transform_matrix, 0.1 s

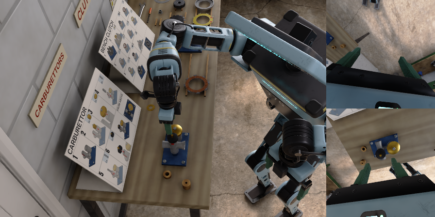R 522 -166 215, 0 0 -100, -68 -73 0, 60. L 415 271 334, 0 0 -100, 0 100 0, 110. Base. Camera 877 548 1286, -27 -57 -77, -83 54 -11
right matrix: 0.734 -0.679 0.002 0.522 -0.679 -0.734 -0.002 -0.166 0.003 0.000 -1.000 0.215; gripper: 0.060
left matrix: -1.000 0.000 0.000 0.415 0.000 1.000 0.000 0.271 0.000 0.000 -1.000 0.334; gripper: 0.110
base: 0.000 0.000 0.000

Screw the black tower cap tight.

right matrix: 0.734 -0.679 0.001 0.522 -0.679 -0.734 -0.003 -0.167 0.003 0.002 -1.000 0.225
